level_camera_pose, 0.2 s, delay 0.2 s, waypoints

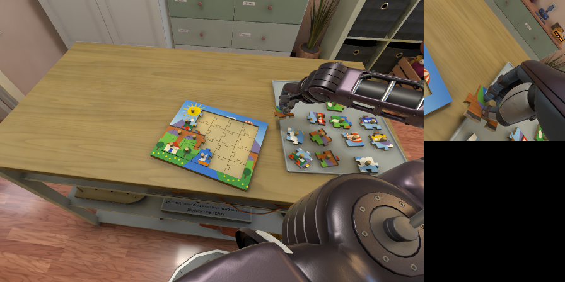R 218 454 436, 1 100 0, -9 0 100, 5, tips 12 31 104, 20 47 105, 5 49 105, -8 35 51, -18 34 46. Base. Head -34 55. Camera 534, 0 82 57, 100 0 0
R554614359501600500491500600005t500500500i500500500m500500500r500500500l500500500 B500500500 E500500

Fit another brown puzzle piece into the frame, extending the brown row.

R550613358500600500473500596000t501505499i499497500m500497499 E503499
